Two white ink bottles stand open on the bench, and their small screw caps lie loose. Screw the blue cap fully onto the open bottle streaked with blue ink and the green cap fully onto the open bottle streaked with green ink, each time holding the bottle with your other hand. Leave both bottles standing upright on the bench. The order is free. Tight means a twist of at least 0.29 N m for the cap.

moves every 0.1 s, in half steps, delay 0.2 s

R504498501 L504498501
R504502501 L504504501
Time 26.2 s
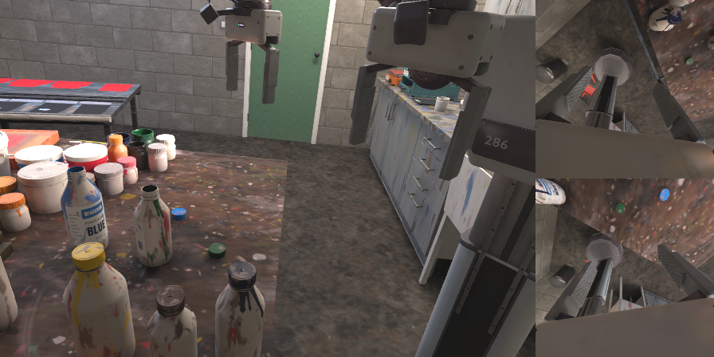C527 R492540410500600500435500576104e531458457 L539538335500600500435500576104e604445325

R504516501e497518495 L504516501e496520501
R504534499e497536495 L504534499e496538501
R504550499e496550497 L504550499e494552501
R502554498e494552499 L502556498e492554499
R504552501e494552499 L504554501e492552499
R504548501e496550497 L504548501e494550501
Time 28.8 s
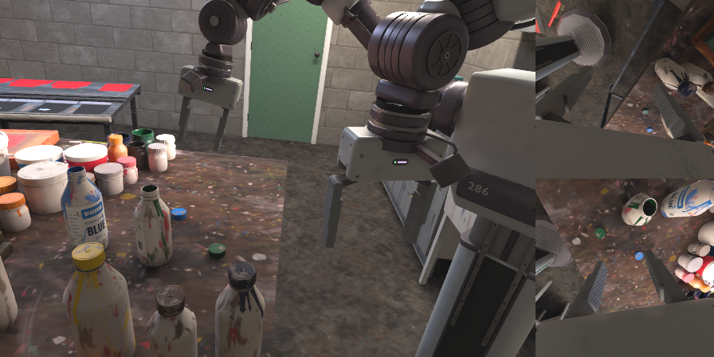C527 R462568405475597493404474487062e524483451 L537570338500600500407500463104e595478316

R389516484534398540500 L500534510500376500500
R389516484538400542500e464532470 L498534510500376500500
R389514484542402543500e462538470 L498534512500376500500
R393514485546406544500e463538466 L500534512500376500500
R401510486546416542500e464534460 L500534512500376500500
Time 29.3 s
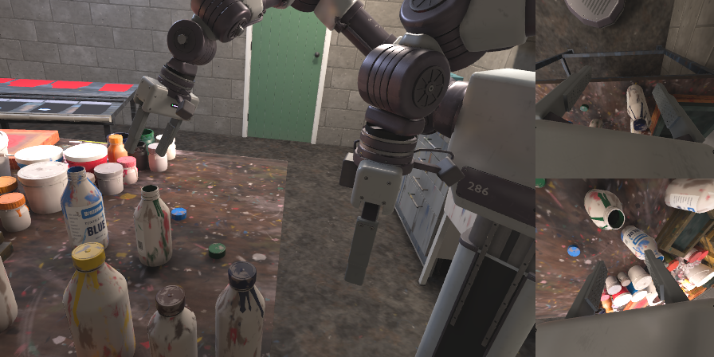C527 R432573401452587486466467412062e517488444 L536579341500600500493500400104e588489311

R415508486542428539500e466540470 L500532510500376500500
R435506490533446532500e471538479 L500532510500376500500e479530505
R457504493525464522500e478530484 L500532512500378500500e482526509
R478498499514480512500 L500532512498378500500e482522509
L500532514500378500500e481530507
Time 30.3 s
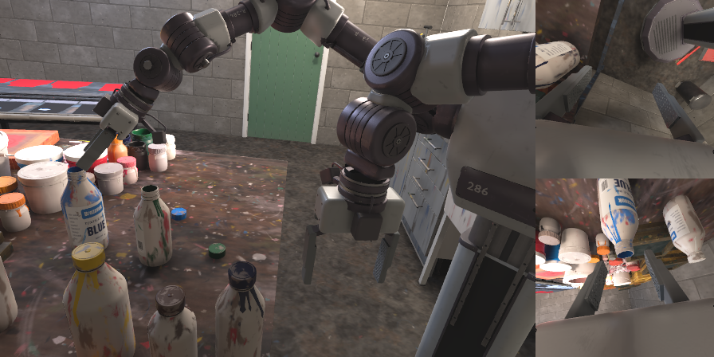C527 R412576398437575482527500404062e510496437 L534595347500600500591500541104e579504311

L487522520509412509500e492530489
L478524527518446525500
L470522536528476541500
L463518541532496552500
L461510544534500554500e524578415
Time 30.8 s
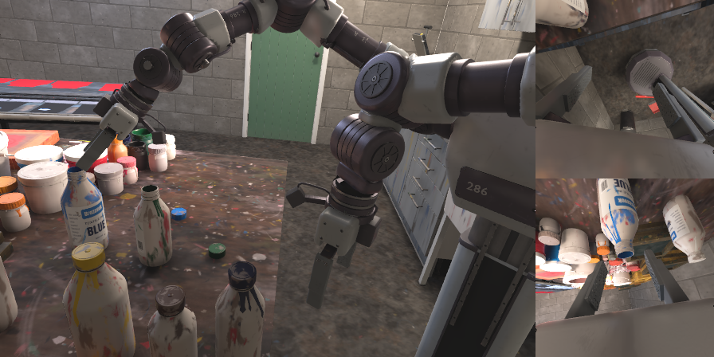C527 R412576398437575482527500404062e510496437 L528601353485598509551500586104e579512304

L456506548534502556500e522590425
L454502549534502556500e520598438
L454500549534502556500
L458498548534500556500
L458496546534500556500
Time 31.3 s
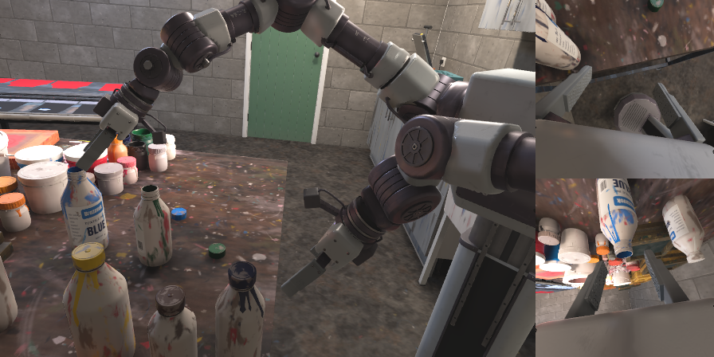C527 R412576398437575482527500404062e510496437 L518603363448580531551500586104e584532288

L461494544532500554500e541656474
L466494537529500549500e540646492
L473494528522500542500
L485496516514500529500
hold
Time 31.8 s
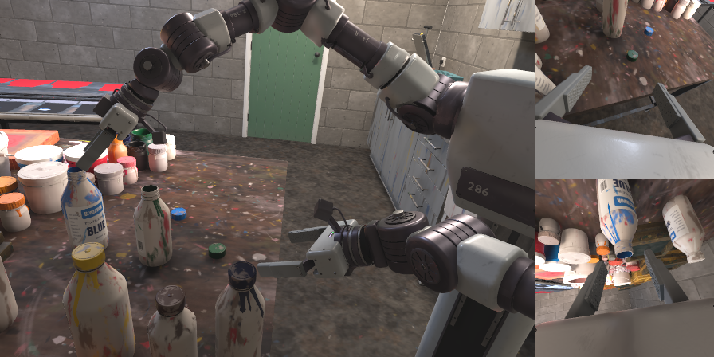C527 R412576398437575482527500404062e510496437 L508603374422543547551499586104e593564283

hold
hold
hold
hold
hold
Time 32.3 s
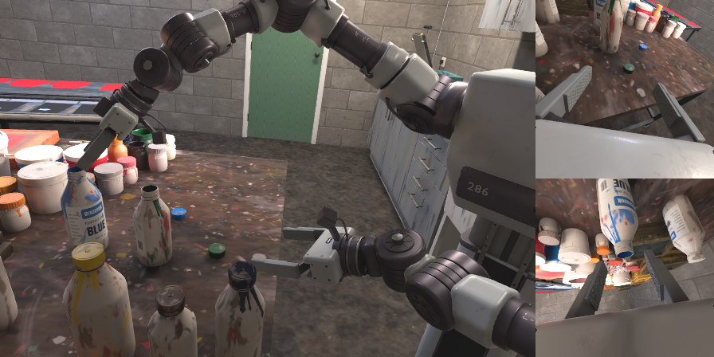C527 R412576398437575482527500404062e510496437 L507602375419534548551500586104e594569283

R506496501 L506498501
R508494501
hold
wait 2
R492508497
R483518493
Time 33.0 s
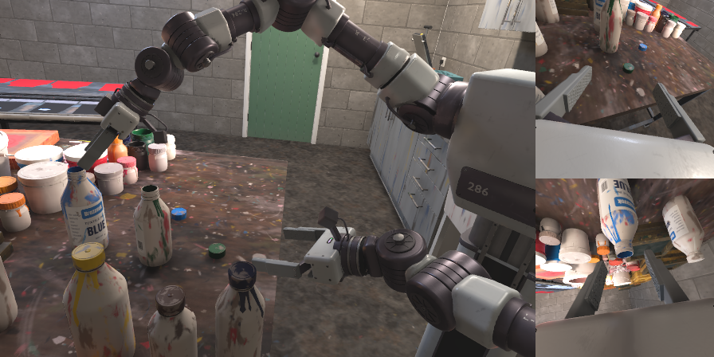C527 R412576398437575482527500404062e511496437 L507602375419534548551500586104e595569283

R475528492
R473530492
R477528494
R485522494 L504496501
R494510497
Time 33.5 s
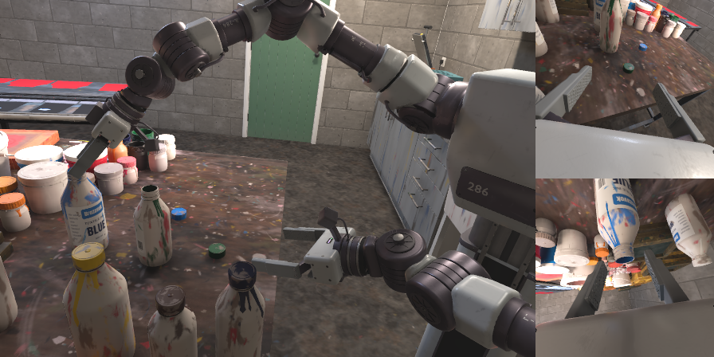C527 R406582397437575482527500404062e506502432 L507603375419534548551500586104e595569283

R500500498
hold
R504496501500500500460
R504498501500500500460
R504498501500500500460
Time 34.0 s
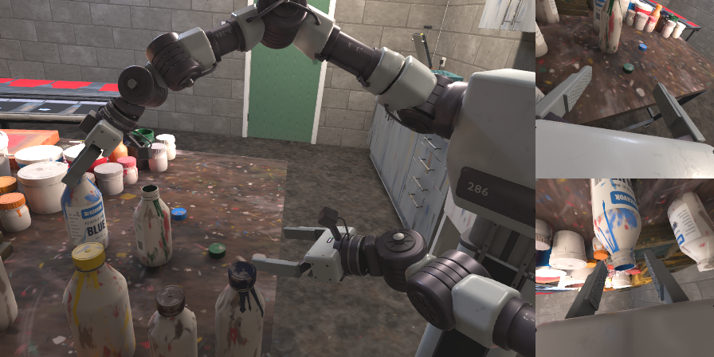C527 R405584396437575482527500404062e505504431 L507602375419534548551500586104e594569283

R504498499500500502462
hold
R504496501
R504496501500500500500
hold
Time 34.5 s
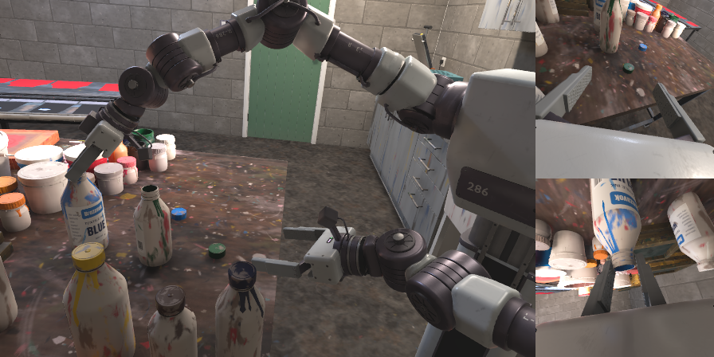C527 R405584396436575482527500404031e505504431 L507602375419534548551500586104e594569283

hold
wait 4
R504494499
hold
hold
R504480501
